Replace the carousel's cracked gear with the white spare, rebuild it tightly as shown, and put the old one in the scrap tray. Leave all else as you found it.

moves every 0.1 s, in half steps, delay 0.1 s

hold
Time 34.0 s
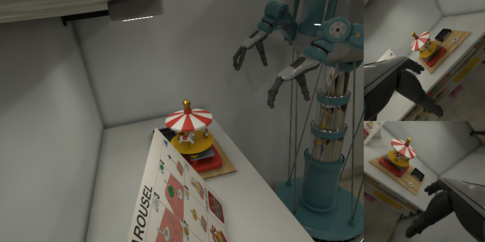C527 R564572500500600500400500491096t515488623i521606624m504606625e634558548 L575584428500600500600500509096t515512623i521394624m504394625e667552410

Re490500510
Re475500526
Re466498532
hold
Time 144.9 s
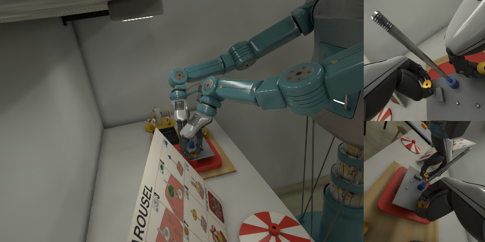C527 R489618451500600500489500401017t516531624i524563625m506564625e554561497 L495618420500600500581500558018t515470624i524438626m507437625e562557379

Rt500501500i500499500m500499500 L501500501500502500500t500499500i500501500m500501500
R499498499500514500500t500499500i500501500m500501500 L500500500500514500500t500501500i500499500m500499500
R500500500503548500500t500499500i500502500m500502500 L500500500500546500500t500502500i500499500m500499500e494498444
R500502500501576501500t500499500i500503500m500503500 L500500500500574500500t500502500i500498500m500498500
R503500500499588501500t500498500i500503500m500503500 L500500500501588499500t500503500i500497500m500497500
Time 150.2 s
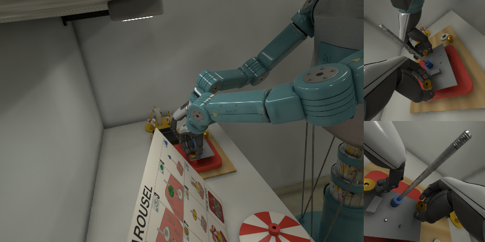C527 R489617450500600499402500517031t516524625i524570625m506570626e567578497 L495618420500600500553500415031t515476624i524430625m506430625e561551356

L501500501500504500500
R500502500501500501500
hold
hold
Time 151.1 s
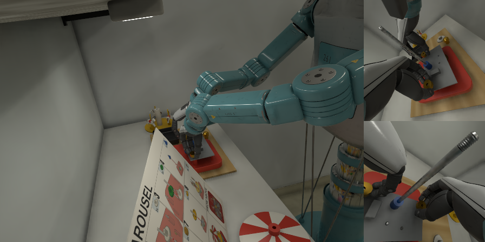C527 R489618450500600500402500521022t516529625i524565626m507565626e567579495 L495618420500600500549500413023t515472625i524434626m506435626e561552357

R500502500501446499500t501511496i499499498m499497497 L501502499499446499500t501490496i499502498m500502497e501490476
R499500501500434500500t501512497i499496499m500495498 L503500500500434500500t502489497i499505498m500504498e504500479
R499498501500428500500t500511497i500495499m500494498 L501500501501428501500m500504499
R499498501499422501500 L500500503500422500500i499506499m500505499
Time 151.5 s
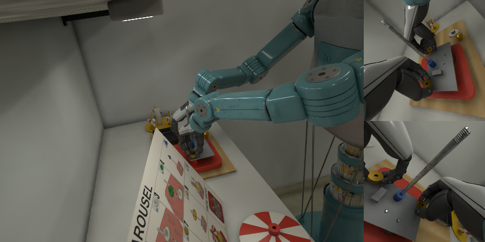C527 R489618450501600500401501489018t517531624i523564625m506564625e567577502 L495618420501600499575499433018t514469624i524435625m506436624e561551353

R499498501497418500500t499511497 L500498503500418500500
R500500500499414499500 L499498501501414501500
R499500499500408500500e467456502 L499500501501408501500
R497500500500408500500 L499500501500406500500
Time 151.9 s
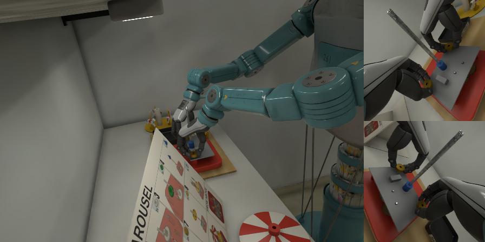C527 R489618450500600501424501435017t516531624i524563625m507564625e564572509 L495618420501600500599499486018t514470624i524436625m507437625e561554358

R497500500499410499500 L499500501499408499500
R497498500499414499500 L499498501499414499500e503496598
R499498499497444500500 L500500500499444501500t504489497i499504499
R500498497499478501500 L500500500499476501500
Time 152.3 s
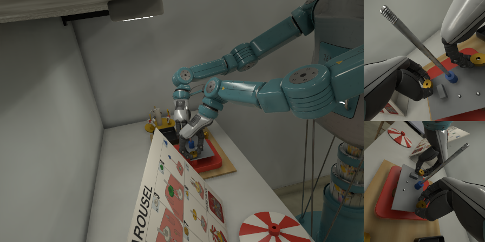C527 R489618451500600501479501402017t517531624i524563625m507564625e556562500 L495618420501600501587499549018t514470624i524437625m506438625e562556375

hold
hold
Rt499509497i499498499m500496498 Lt503491498i500504499m500502499
R500500497501506499500t500503499i500499500m500499500 L500500500499508499500t501497499i500501499m500501499
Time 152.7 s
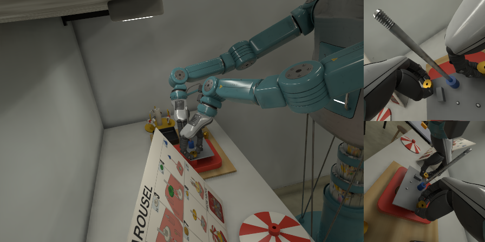C527 R489618451499600500489500401017t516531624i524563625m507564625e555561498 L495618420499600500581500558018t514470624i523437625m506438625e562555378

R499500499501536499500t500499500i500501500m500501500 L499500501499538499500t500501500i500499500m500499500
R500500500500568500500t500499500 L500500500501568499500t500501500m500499500
R501500501500586500500t500499500i500502500m500502500 L501500499501586499500t500501500i500498500m500498500e496494410
R501500499500592500500t500498500i500503500m500502500e539538541 L501500499500592497500t500502500i500497500m500497500
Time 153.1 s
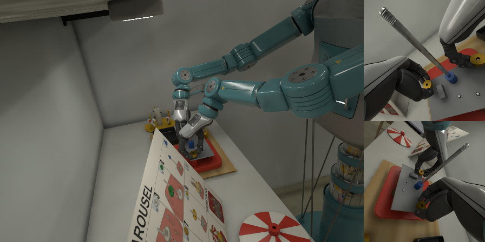C527 R489618450500600501464501407021t516529625i524564625m507565625e558565504 L495618420499600500593500536021t515472624i524435625m506437625e561556370

R500500500499594501500t500495500i500505500m500505500 L501500501500594497500t500504500i500495500m500495500
R500500500499590501500t500495500i500505500m500504500 L500502500501590499500t500505500i500496500m500495500e499482446
R500500500499586501500t500497500 L501500499501586499500t500503500
R499500499500582500500t499499500 L500500497500582500500
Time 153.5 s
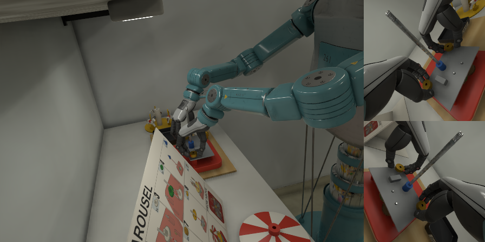C527 R489618450500600501414501448029t516524625i524568625m507569625e565572509 L495618420501600500596499470029t515475624i524431625m506432625e561553356

R500500500500576500500 L499500499500574500500
R500502500500570500500 L497498497501568499500
R500502500500566500500 L497498500501566499500
R500502500501546499500 L499500501503546500500
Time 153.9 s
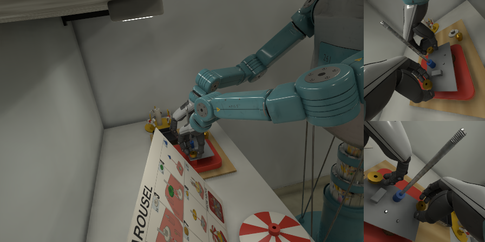C527 R489617450500600499400500501032t515523625i524570625m507570625e566577501 L495618420501600499566499425031t515476624i524430625m506430625e561551354

L501500501501520501500
hold
hold
Rt500503500m500498500 Lt501498500i500501500
